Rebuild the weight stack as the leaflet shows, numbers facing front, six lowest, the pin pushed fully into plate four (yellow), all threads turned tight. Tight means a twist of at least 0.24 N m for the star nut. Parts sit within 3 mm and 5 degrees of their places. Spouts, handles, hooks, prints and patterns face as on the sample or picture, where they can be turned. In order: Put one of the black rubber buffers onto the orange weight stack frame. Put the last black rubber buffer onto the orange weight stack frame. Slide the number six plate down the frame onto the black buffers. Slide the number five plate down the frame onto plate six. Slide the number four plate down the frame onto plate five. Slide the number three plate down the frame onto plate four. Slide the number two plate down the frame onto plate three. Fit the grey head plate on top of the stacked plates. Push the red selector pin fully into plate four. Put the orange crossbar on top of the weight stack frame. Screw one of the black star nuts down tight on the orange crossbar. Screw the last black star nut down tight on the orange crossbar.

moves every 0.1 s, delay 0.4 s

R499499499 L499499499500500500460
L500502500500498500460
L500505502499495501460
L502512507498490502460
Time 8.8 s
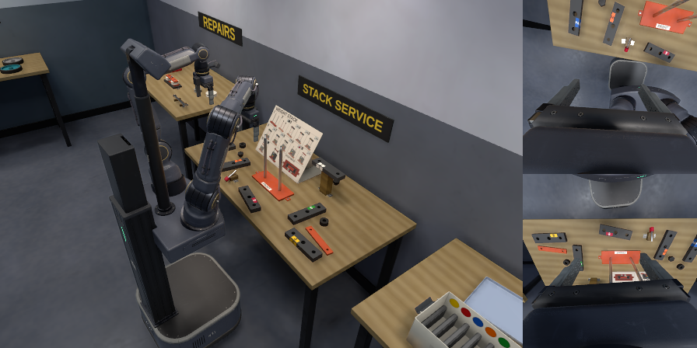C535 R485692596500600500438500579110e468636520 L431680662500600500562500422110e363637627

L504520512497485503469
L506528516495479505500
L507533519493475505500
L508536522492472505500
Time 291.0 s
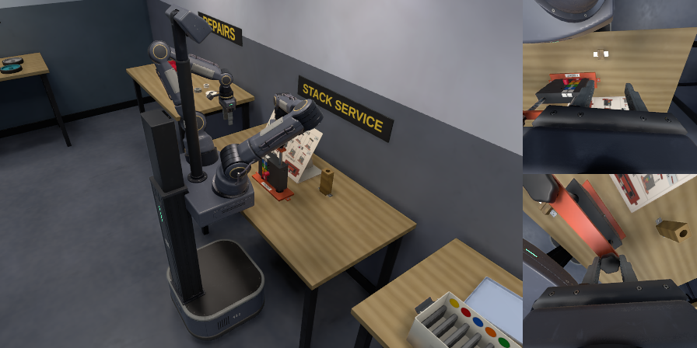C535 R524721623500600500600500500034e541644549 L457710664500600500456500590056e388618650

R499500499500555500500
R499500499500554500500
R499500499500554500500
R499500499500555500500
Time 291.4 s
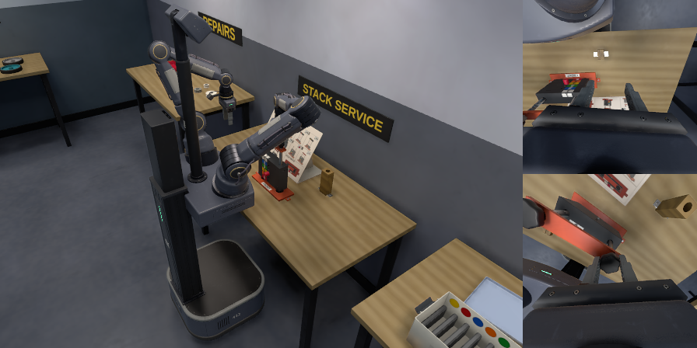C535 R524721623500600500592500460034e539641549 L457710664500600500456500590056e388618650

R499500499500556500500
R499500499500555500500e490491504
R499500499500555500500
R499500499500555500500
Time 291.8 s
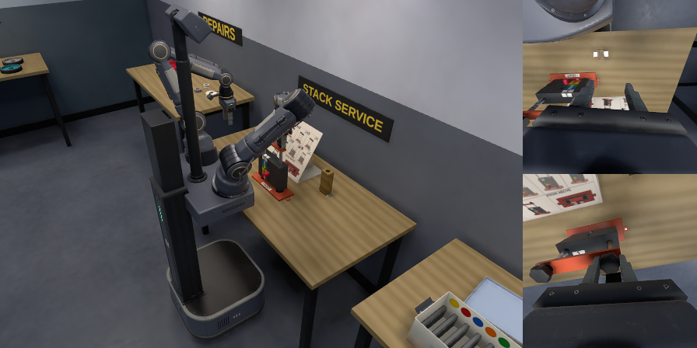C535 R523721623500600500535500407034e533635550 L457710664500600500456500590056e388617650

R499500499500555500500
R499500499500556500500
R499500499500555500500
R499500499500555501500
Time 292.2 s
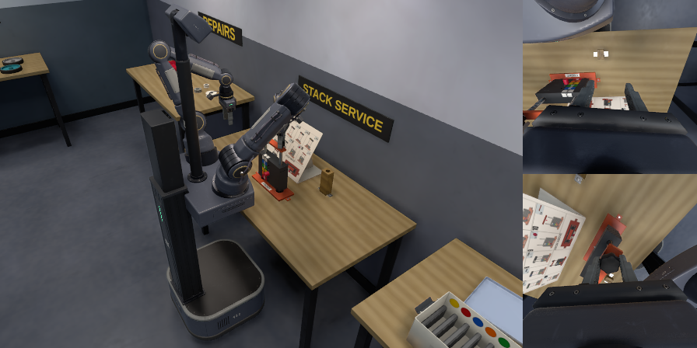C535 R524721623500600500458500409034e528630551 L457710664500600500456500590056e388617650

R499500499500555500500
R499500499500555500500
R499500499500554501500
R499500499500556500500
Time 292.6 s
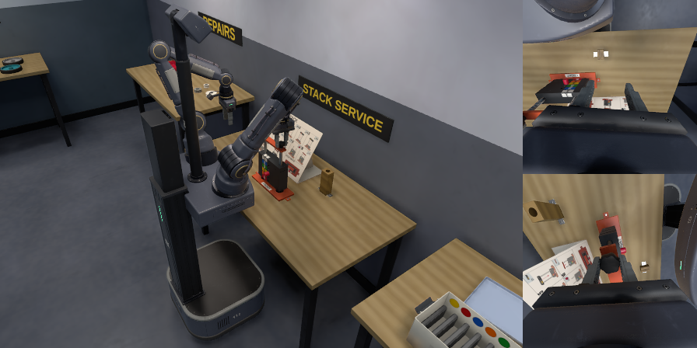C535 R524721623500600500406500467034e523626554 L457710664500600500456500590056e388617650

R499500499500555500500e492496504
R499500499500555500500
R499500499500555500500
R499500499500555500500
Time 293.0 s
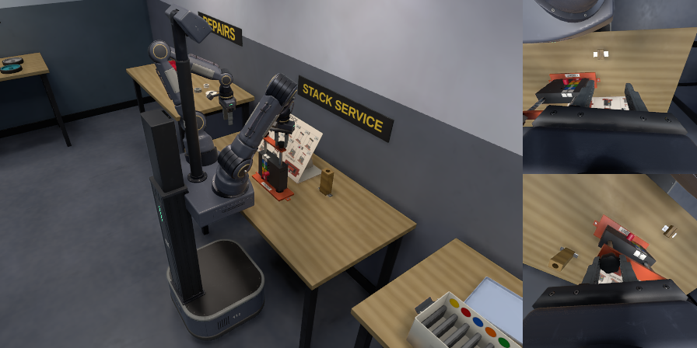C535 R524721623501600500416500554034e516622556 L457710664500600500456500590056e388617650

R499500499500554500500
R499500499500554500500
R499500499500555500500
R499500499500555500500
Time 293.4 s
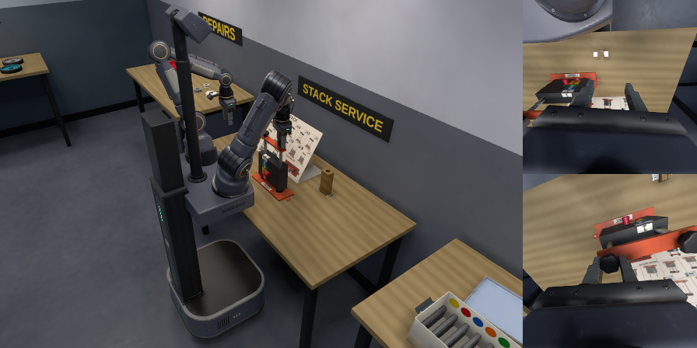C535 R524721623500600500481500598034e512620558 L457710664500600500456500590056e388617650

R499500499500555500500
R499500499500556500500
R499500500500556500500e492497505
R499500500500556500500
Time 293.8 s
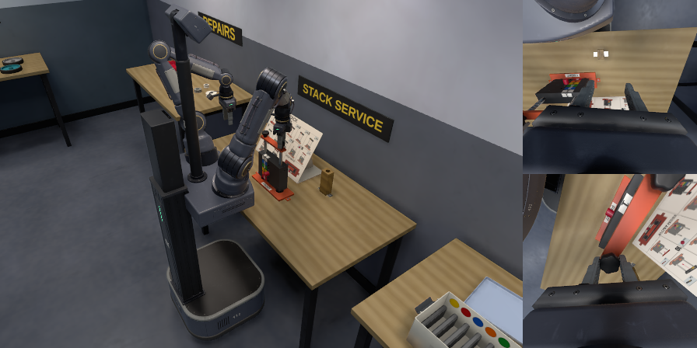C535 R524721623500600500556500583034e508618560 L457710664500600500456500590056e388617650

R499500500500552500500
R499500500500533500500
R499500500500512500500
hold
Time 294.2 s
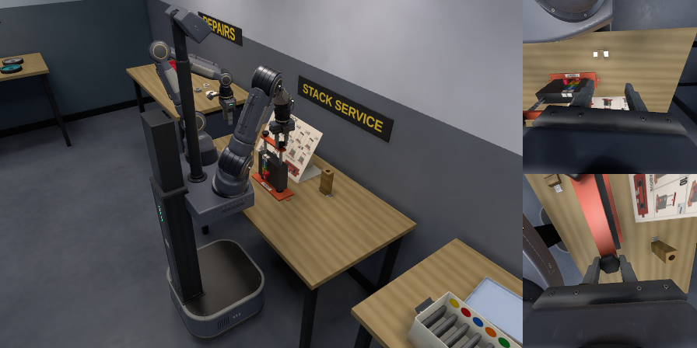C535 R524721623500600500599500517034e504617563 L457710664500600500456500590056e388617650

hold
R499500499500499500510
R499500499500499500509
hold
